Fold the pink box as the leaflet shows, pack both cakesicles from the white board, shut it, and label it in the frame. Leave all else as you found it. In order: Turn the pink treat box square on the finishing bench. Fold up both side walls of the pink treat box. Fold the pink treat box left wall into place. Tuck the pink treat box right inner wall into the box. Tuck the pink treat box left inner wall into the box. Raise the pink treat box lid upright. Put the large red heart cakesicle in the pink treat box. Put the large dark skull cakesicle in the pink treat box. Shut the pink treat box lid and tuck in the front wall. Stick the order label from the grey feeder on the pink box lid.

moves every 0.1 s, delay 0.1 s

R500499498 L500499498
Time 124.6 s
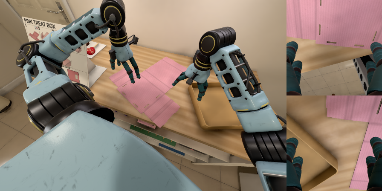C555 R552591327500600500424500565112t519434631i519566631m481566631r481434631e577565260 L478578341500600500576500435112t519566631i519434631m481434631r481566631e409553325 E541556

hold
hold
hold
R500500499
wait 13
R502498495500501500500t500501500i500499500m500499500r500501500
R513493478501507500500t500512500i500488500m500488500r500512500e526496487
R526488459501513500500e548493472
R536485443500518500500t500511499i500489499m500489499r500511499e561489459
R540485436499519501500t500501500i500500499m500500499r500500499e560486451 L501499498
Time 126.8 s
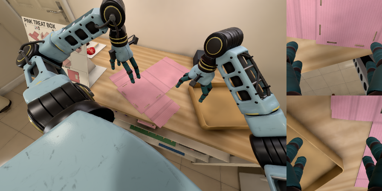C555 R559588317501600502432499573091t519447631i519554631m481554631r481446631e589564252 L478578341500600499576499435112t519566631i519434631m481434631r481566631e410553325 E541556

R540489434499520501500t500508501i500488501m500488501r500512501e557479444
R540494434498520501500t500504500i500495500m500495500r500505500e553472436
R540499434498520501500t500509500i500485501m500485501r500515501e546468430
R538501437498519501500t500500499i500500499m500500499r500499499e536466430
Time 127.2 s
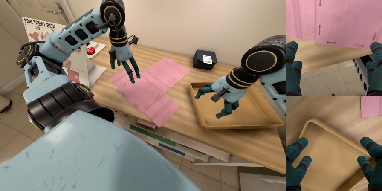C555 R571586298501600502448499585079t519452632i519548632m481548632r481453632e608556232 L478578341500600499576499435112t519566631i519434631m481434631r481566631e409554325 E541556

R527502454498514501500r500497499e522475448
Ri500505499m500505499r500495499e510486472
hold
hold
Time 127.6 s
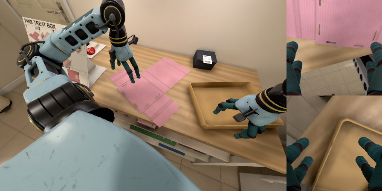C555 R579587285501600501461499592079t519452631i519547631m481547631r481452631e614550219 L478578341500600500576500435112t519566631i519434631m481434631r481566631e409554326 E541556

R500500499
hold
hold
R500499498
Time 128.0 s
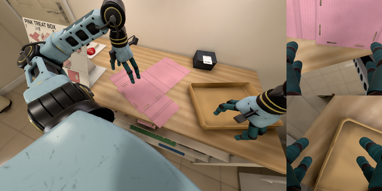C555 R579587285500600500461500592080t519452631i519548631m481548631r481452631e614550219 L478579341500600499576500435112t519566631i519434631m481434631r481566631e409554325 E541556

R500499497
hold
hold
hold
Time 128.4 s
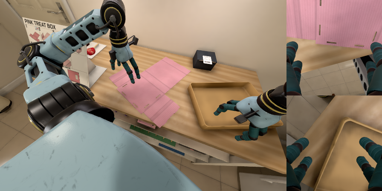C555 R579587284500600500461500592080t519452631i519548631m481548631r481452631e614550218 L478579341500600500576500435112t519566631i519434631m481434631r481566631e409554325 E541556

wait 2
L501501500499500499500
L504503501497499497500e501506501
L508505503495499494500e504511502
L513508506492499491500e506517503
L519511507490499489500e511522505
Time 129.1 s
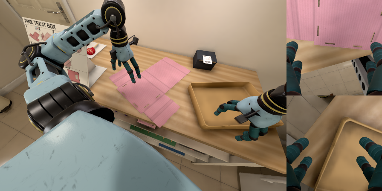C555 R579586284500600500461500592080t519452631i519548631m481548631r481452631e614550218 L479580342504600496577494436112t519566631i519434631m481434631r481566631e410557326 E541556

L527514508488500488500e516526508
L536515507487502487500e524528512
L546516505486505486500
L556515502487508486500e541526519
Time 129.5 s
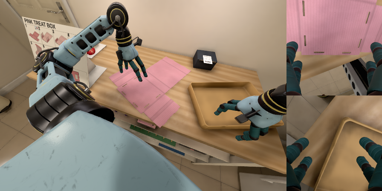C555 R579586284500600500461500592080t519452631i519548631m481548631r481452631e614550218 L489584345518596481574474438112t519566631i519434631m481434631r481566631e417566329 E541556

L565514498488511488500e549520522
L572511493491513490500e556511524
L576508489495515493500e561501524
L576505485499517496500e564489523
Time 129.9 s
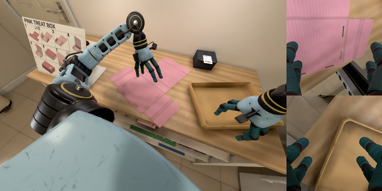C555 R579586284500600500461500592080t519452631i519548631m481548631r481452631e614549218 L511589344526590464561456435112t519566631i519434631m481434631r481566631e435571337 E541556

L573503484504517499500e565478521
L567502486509516502500e563468517
R500499498 L558500491514515505500e559460512
L548498498517512506500e553455507
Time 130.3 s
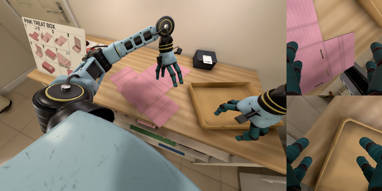C555 R579586284500600500461500592080t519452631i519548631m481548631r481452631e614549218 L535591340518591463547459422112t519566631i519434631m481434631r481566631e457562344 E541556

L539495506520510507500e547452502
Re500501501 L530493512521507507500e538454498
L522490517520505506500e532458495
L515489519518503505500e524462493
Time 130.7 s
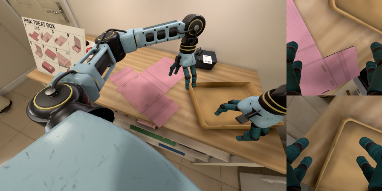C555 R579586284500600500461500592080t519452631i519548631m481548631r481452631e613549218 L548590343505598482540481410112t519566631i519434631m481434631r481566631e471546344 E541556

L510489518515501503500e517470494
L506491514512500502500e512479495
L503493508508500501500e507488497
Le504494498
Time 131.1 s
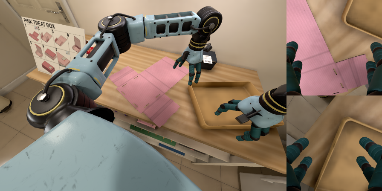C555 R579586284500600500461500592080t519452631i519548631m481548631r481452631e613549218 L552587349500600498539498408112t519566631i519434631m481434631r481566631e476538342 E541556

hold
hold
hold
hold
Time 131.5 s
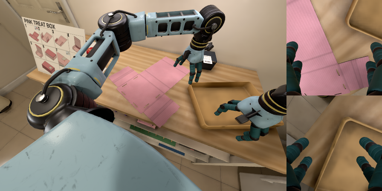C555 R579586284500600500461500592080t519452631i519548631m481548631r481452631e614549218 L552586349500600500539500408112t519566631i519434631m481434631r481566631e476537342 E541556

hold
hold
L498499499
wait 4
B498505508
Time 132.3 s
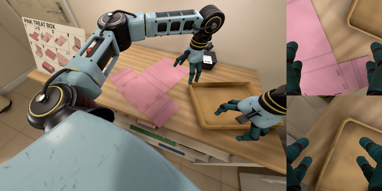C555 R579586284500600500461500592080t519452631i519548631m481548631r481452631e614549218 L552586349500600500539500408112t519566631i519434631m481434631r481566631e475537342 E541556

B494513523
B490522540
B486530554
B482536564
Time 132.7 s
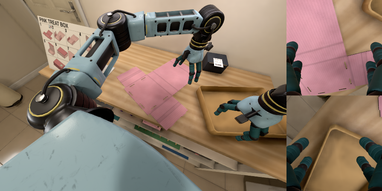C555 R578586284500600500461500592080t519452631i519548631m481548631r481452631e612549219 L551586350500600500539500408112t519566631i519434631m481434631r481566631e474537343 E541556

B481539568
L499499497 B481538567
B483534561
B486528551
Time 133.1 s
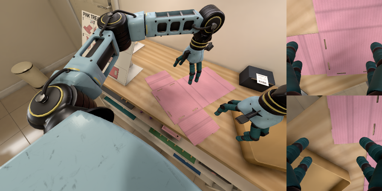C555 R579586284500600500461500592080t519452631i519548631m481548631r481452631e616549215 L552586349501600500539500408112t519566631i519434631m481434631r481566631e480537341 E541556

B491520536
B495510518
hold
hold
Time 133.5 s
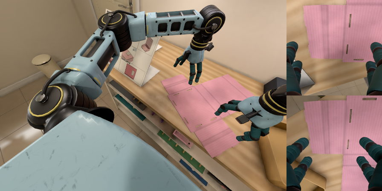C555 R580586284500600500461500592080t519452631i519548631m481548631r481452631e615549217 L553586349500600500538500408112t519566631i519434631m481434631r481566631e477537341 E541556

hold
hold
hold
hold
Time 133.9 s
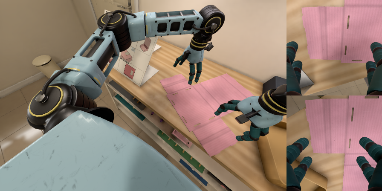C555 R579586284500600500461500592080t519452631i519548631m481548631r481452631e614549218 L552586349500600500539500408112t519566631i519434631m481434631r481566631e475537342 E541556

hold
hold
hold
hold
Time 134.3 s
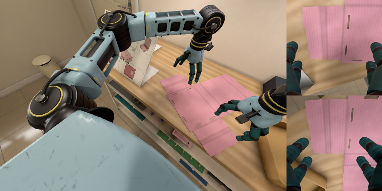C555 R579586284500600500461500592080t519452631i519548631m481548631r481452631e614549218 L552586349500600500539500408112t519566631i519434631m481434631r481566631e475537342 E541556

hold
E488500
E462498
E427497
E397496
E381495
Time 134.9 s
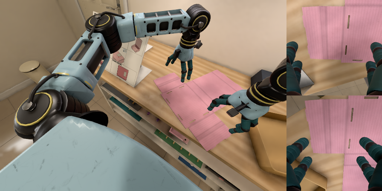C554 R569586297500600500446500584080t519452631i519548631m481548631r481452631e615549238 L531586357500600500554500416112t519566631i519434631m481434631r481566631e457537336 E530556

E383495
E405496
E440498
hold
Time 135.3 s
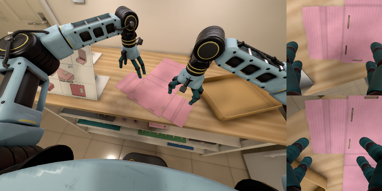C553 R532586322500600500412500548080t519452631i519548631m481548631r481452631e600550292 L470587357500600500588500452112t519566631i519434631m481434631r481566631e414538304 E502554

hold
hold
hold
hold
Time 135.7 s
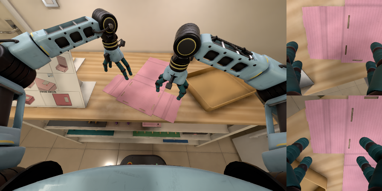C553 R528586324500600500411500545080t519452631i519548631m481548631r481452631e597550296 L465587355500600500589500455112t519566631i519434631m481434631r481566631e412538300 E500554

hold
R498510499 L501510498t500494500i500506500m500506500r500494500
R496521500 L501521498t500488500i500512500m500512500r500488500
R495530501 L501530497t500488500i500512500m500512500r500488500
R494533501 L501532497t500489500i500511500m500511500r500489500
R495533501 L502532497t500497501i500505501m500505501r500495501
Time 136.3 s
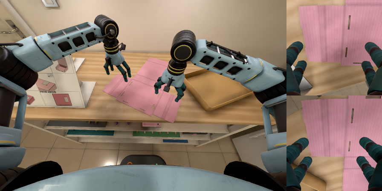C553 R527594324500600500411500545080t519452631i519548631m481548631r481452631e597553296 L465594355500600500589500455092t519554631i519445631m481445631r481555631e411541300 E500554

R494533500 L502532497t500487501i500519501m500519501r500481501
R495532500 L502532497t500498500i500504500m500504500r500496500
R495531500 L502532497t500488499i500518499m500518499r500482499
R496527500 L502527498t500504499i500494499m500494499r500506499
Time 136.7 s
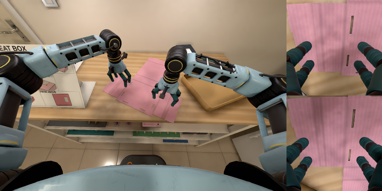C553 R525605325500600500411500545080t519452631i519548631m481548631r481452631e596558296 L466605354500600500589500455072t519545632i519457632m481457632r481543632e411546301 E500554

R498522499 L501523498i500493499m500493499r500507499
R499516499 L500516499
R500511499 L500511498
hold
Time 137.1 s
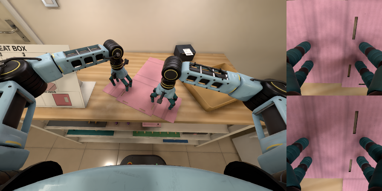C553 R525612325500600500411500545080t519452631i519548631m481548631r481452631e595561296 L467613354500600500589500455079t519548631i519453631m481453631r481547631e412549301 E500554

hold
L500502499r500502500
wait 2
R502502500500498500500i500501500m500501500 L499502496500498500500r500503500
R503502501500496500500 L499502493500496500500
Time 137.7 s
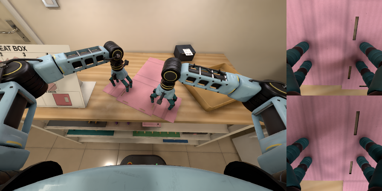C553 R525613325500600500411500545080t519452631i519548631m481548631r481452631e595561296 L467613354500600500589500455080t519548631i519452631m481452631r481547631e412549301 E500554

R505502502500493500500t500499501i500501501 L498502487500493500500
R507502504500490500500 L497502482500491500500r500503500
R509502505500488500500 L497502478500488500500t500501499
R509502506500486500500 L497502475500486500500
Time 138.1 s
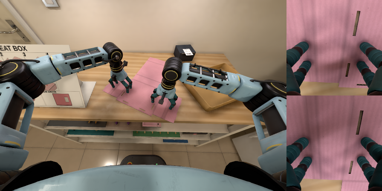C553 R526613326500600500406500535084t519451631i519552631m481549631r481451631e596561296 L466613350501600501593500464081t519549631i519451631m481450631r481550631e408549300 E500554

R509502507500485500500i500498500m500498500r500502500 L498501474499485500500
R508502507501484500500t500504500i500492501m500492501r500507501 L498501473499485500500t500500501m500502500r500499500
R508502508501485500500t500508500i500486501m500486501r500513501e503495499 L499501473499485500500t500499501r500499500
R507502507501485500500t499510500i500484500m500484500r500515500 L500501473499485500500
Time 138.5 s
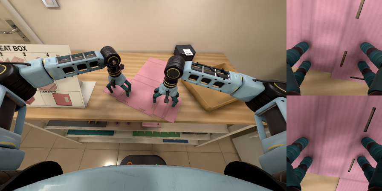C553 R528613328500600500402500521081t519452631i519550631m481547631r481455631e597560295 L465613342500600501598500479082t519549631i519451631m481450631r481550631e403549297 E500554

R507502507500486500500t499506500i500488500m500491500r500507500 L501501475499486500500r500499500
R505503507500487500500t500504500i500493500m500493499r500506498 L501502477499487500500r500499500
R504503506500489500500t500497500i500501500m500504500r500496500 L501502481499490500500
R502503504500492500500t500495500i500503500m500507500r500493500 L501501485499492500500i500501500r500499500
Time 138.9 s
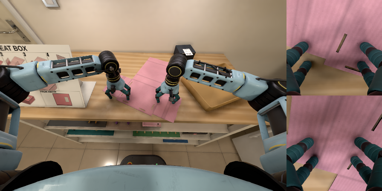C553 R530613331500600500400500503064t519460631i519541631m481537631r481464631e598559295 L466613334501600501600500496082t519549631i519450631m481451631r481549631e400549295 E500554

Rt500494500i500504500m500508501r500492501 Lr500499500e498497499
R501501501t500495500i500504500m500507500r500493500 L500500495
R501495500m500506500 L500494498r500499500
R503489500t500505500i500496500m500496497r500505496 L497487499t500495499i500506498m500506498r500494498
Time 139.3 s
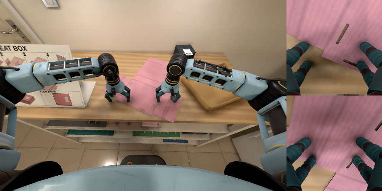C553 R531612332500600500400500500074t519454631i519544631m481543631r481457631e598559295 L466613331501600500600499501081t519549631i519451631m481451631r481549631e399548294 E500554

R515486499500499503500t500515499i500481499m500480495r500520494 L485485499500500498500t500489490i500513487m500514487r500486487
R530489498500499505500t500524497i500466494m500466490r500533489 L469489498500500495500t500487486i500515485m500516485r500484485
R542493498500500507500t500498497i500503495m500503494r500497494 L458494498500500492500t500485483i500515484m500515484r500485484
R544495498500500508500t500499487i500500482m500502485r500498486 L456496498500500492500t500488487i500511488m500510488r500490488
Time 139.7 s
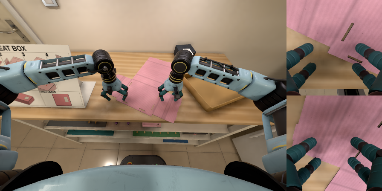C553 R537609331496600500400496499035t519472630i519523629m481521625r481479624e605557289 L460609331504600500600496500054t519536620i519465620m481466619r481534619e392547287 E500554

R534496499500500506500t500501483m500505487r500495488 L466496499500500494500t500498499i500504498m500503498r500496498
R521496500500500504500t500507485i500497486m500497488r500503489 L479496500500500496500t500491497i500515493m500514493r500485493
R512496500500500503500t500506491i500499494m500499495r500501495 L489496500t500498499i500503499m500502499r500498499
R508496500t500502496i500499496m500499497r500501497 L493496500500500498500t500492494i500510494m500510494r500491494
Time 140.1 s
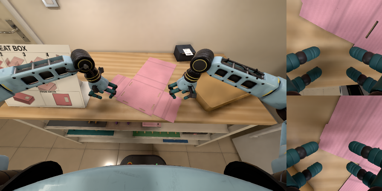C553 R547608332489599500401489499039t519472613i519527613m481526612r481474612e612557282 L449608331512599500599488500030t519525613i519478611m481478611r481522611e385548280 E500554

R507496499500500502500t500501500i500500499m500500499r500500499 L493496499t500502498i500495499m500496499r500505499
R506496498t500506497i500490495m500491495r500510495 L494496499500500498500i500495500
Rt500501500i500499500m500499500r500501500 L495497498m500494501
R502498499t500504497i500494497m500495497r500505497 Lr500503501
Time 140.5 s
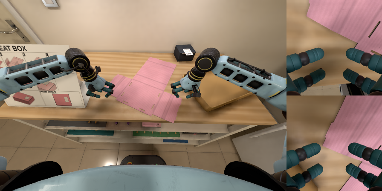C553 R550606332487599500401487499030t519477610i519523610m481522609r481478609e613556280 L447606331514599500599486500032t519525610i519476610m481477609r481524609e384547278 E500554

Rt500497500i500503500m500504501r500496501
Rt500498501i500503500r500496501
R500500499
Rt500499501m500502501
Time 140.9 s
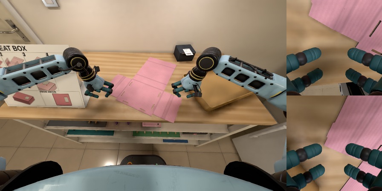C553 R550606332487599500401487499033t519475610i519524609m481524609r481476609e614556280 L446606331514599500599486500035t519525610i519475610m481475610r481526610e384547277 E500554

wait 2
R499500499
hold
R499500499
hold
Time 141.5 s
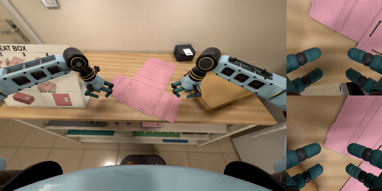C553 R550606332487599500401487499034t519475610i519525610m481526610r481475610e613556280 L446606331514599500599486500035t519525610i519475610m481475610r481526610e384547277 E500554

hold
R488502502500505499500 L509501517503504501500
R476504505500509498500 L518503534505508502500
R468506508499512497500e478501526 L525504548507511502500
R465506510499513497500e475502527 L527505552508512502500
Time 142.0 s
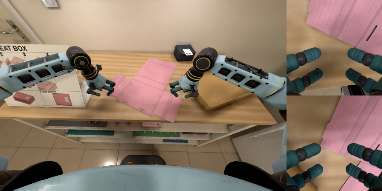C553 R543608333489599500401489507034t519475610i519525610m481526610r481475610e609557285 L451607340513599503599488493035t519525610i519475610m481475610r481526610e389548285 E500554

R465506508500513496500 L528504552509513502500e537499534
R464505507500513496500 L528504551510513502500
R465505507500513496500 L528504551510513502500
R465505508500514497500 L528504552510513502500
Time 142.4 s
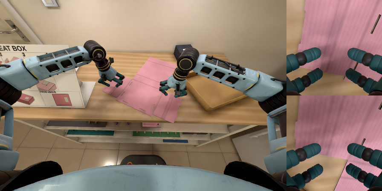C553 R533610336493600500402493521034t519475610i519525610m481526610r481475610e599558294 L459609356511599509597491479035t519525610i519475610m481475610r481526610e402548296 E500554

R465506508500514497500 L528504552510513502500
R465506508500513497500 L528504552510513502500
R465506508500513496500 L527504551510512502500
R466506507500512497500 L526506548510512502500
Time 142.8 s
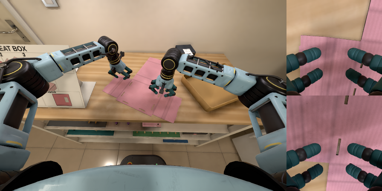C553 R521612339497600500407498536034t519475610i519525610m481526610r481475610e587559301 L468611374511598516593495464035t519525610i519475610m481475610r481526610e419550304 E500554

R476511505500509498500 L518512534508508501500
R488516502 L510518518
R497516500 L503518504
R499513498 L500514499
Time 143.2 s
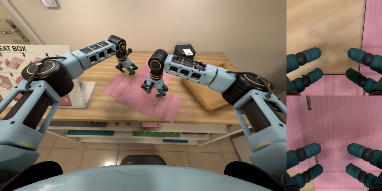C553 R514616341500600499411501545034t519475610i519525610m481526610r481475610e580562303 L474615385512597522589499455035t519525610i519475610m481475610r481526610e430553306 E500554

L499508498
R500503499
L499503498
hold
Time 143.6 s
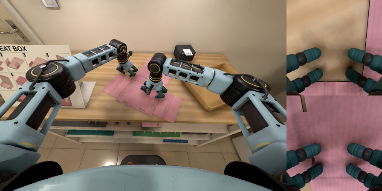C553 R513618341500600500411500545034t519475610i519525610m481525610r481475610e580562303 L474618385512597523589500455035t519525610i519475610m481475609r481525609e429554306 E500554

Lm500499501
hold
Rt500499501i500501501r500499501 L498503497r500501501
L496503493
R500503499500499500500m500501501 L493503489500499500500
R500503499500497500500 L490503487500497500500
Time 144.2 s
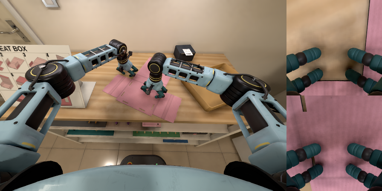C553 R513618341500600500411500545034t519475610i519525610m481525610r481475610e580562303 L473618384512597523589500455035t519525610i519475610m481475609r481525609e427554306 E500554

R500503499500494500500 L488503485500494500500m500498502r500502502
R500503499500491500500 L486503484500492500500
R501503500500489500500t500498501 L485503481500490500500
R501503500500488500500 L483503479500488500500
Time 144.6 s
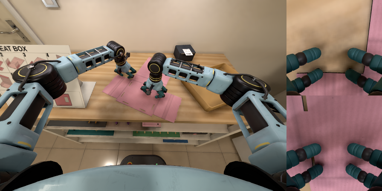C553 R513618341500600500408500538034t519475610i519525610m481525610r481475610e580562304 L470617380510597524592500462035t519525610i519475610m481475610r481525609e419553304 E500554

R501503500500487500500 L483503477500487500500r500502502
R500503500500486500500 L483503475500486499500
R500503500500486500500 L483503474499486499500
R500503500500486500500 L484504474499486500500
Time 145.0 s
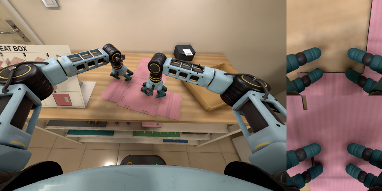C553 R513618341500600500403500524035t519475610i519525610m481525610r481475610e580562304 L464617372506596526597500476035t519525610i519475610m481474610r481526610e410552301 E500554

R500503500500486500500 L486504474499486500500
R501503500500486500500 L487504474499486500500
R501503500500487500500m500502501 L489504475500487500500
R501503500500489500500e500497501 L491504478500489500500
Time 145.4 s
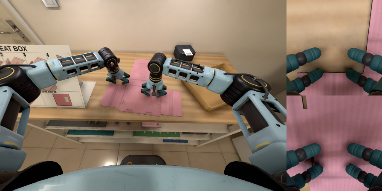C553 R513618341500600500400500508035t519475610i519525610m481525610r481475610e580562304 L460617364503596526600499492035t519525610i519475610m481475610r481526610e403551297 E500554

R500503500500492500500 L494504484500492500500e492498495
Rt499498502r500498502 L496504490e498497499
Ri500502501 Lm500497502e500499500
hold
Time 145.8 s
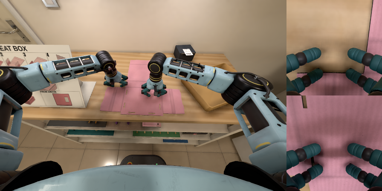C553 R513619341500600500400500500035t518474610i519526610m481526610r481474610e580561304 L458618360500596526600499501035t519525610i519475610m481475610r481526610e401550296 E500554

R501503500i500501500m500501501r500499501
hold
hold
R501503500500499500500i500500499 L498503494500498501500r500501501
R501503500500498500500t501498502i500499500 L497503491500496501500
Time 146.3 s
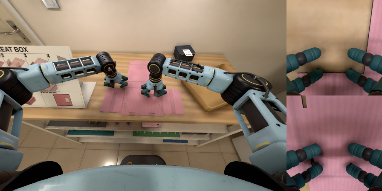C553 R513619341500600500400500499035t517475610i519526610m481526610r481474610e580561304 L458618359500597526600499501035t519525610i519475610m481475610r481526610e401551295 E500554

R501503500500497500500 L497503492
R501501500500497501500t501498501 L497502496
R501494500t501498501 L498494500500499500500
R503485499t501498501i500501500r500500499 L497486499499500500500
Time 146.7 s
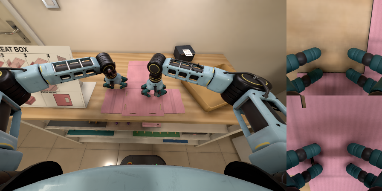C553 R513619341500600500400500497035t518474610i519525610m481526611r481474611e580561304 L458618358499597526600500504035t519525610i519475610m481475610r481526610e400551295 E500554

R517482495500499502500t501499500 L494483489497500498500
R534483489500500504500t500501499m500499499r500501499 L490485474493501496500m500501499r500499499
R548488485500501505500 L486488464491502495500
R553490484500502506500 L485490460489502494500
